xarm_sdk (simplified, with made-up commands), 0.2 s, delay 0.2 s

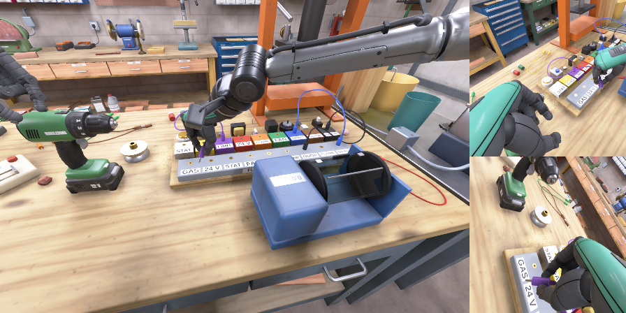R 498 45 143, 11 0 -99, 61 79 7, 1, tips 15 35 124, 16 58 126, 7 45 63, -10 43 56, -22 42 51. L 428 297 282, -15 -45 -88, -95 31 0, 10, tips 15 -29 125, 16 -65 125, 6 -43 74, -10 -40 66, -22 -39 60. Base. Head -4 33. Camera 143 -6 409, 77 -5 -64, -6 -100 1
right.set_servo_cartesian([497.8, 44.6, 143.2, 175.9, 5.1, 141.8])
right.set_gripper_position(13)
right.move_thumb(15.0, 35.4, 124.5)
right.move_index(16.0, 58.4, 125.7)
right.move_middle(6.8, 45.2, 63.4)
right.move_ring(-10.0, 42.9, 56.2)
right.move_little(-22.2, 42.0, 51.4)
left.set_servo_cartesian([427.7, 297.0, 282.2, 180.0, -28.4, -108.0])
left.set_gripper_position(90)
left.move_thumb(15.4, -28.8, 124.6)
left.move_index(15.5, -64.5, 125.3)
left.move_middle(6.4, -43.3, 74.3)
left.move_ring(-10.0, -40.0, 66.1)
left.move_little(-21.6, -38.6, 59.6)
base.move(0.0, 0.0, 0.0)
head.move(-3.7, 32.6)

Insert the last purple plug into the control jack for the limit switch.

right.set_servo_cartesian([532.6, -22.7, 142.6, 175.0, 19.9, 132.2])
right.set_gripper_position(0)
right.move_thumb(16.0, 44.4, 121.5)
right.move_index(16.7, 49.7, 122.8)
right.move_middle(6.7, 45.4, 63.4)
right.move_ring(-10.0, 43.1, 55.9)
right.move_little(-21.7, 41.8, 51.7)
left.set_servo_cartesian([427.8, 297.0, 282.0, 179.9, -28.3, -108.0])
left.set_gripper_position(91)
left.move_thumb(16.0, -29.0, 124.6)
left.move_index(15.6, -64.2, 125.3)
left.move_middle(6.4, -43.4, 74.5)
left.move_ring(-10.1, -40.2, 65.7)
left.move_little(-21.3, -38.6, 59.5)
base.move(0.0, -0.1, 0.0)
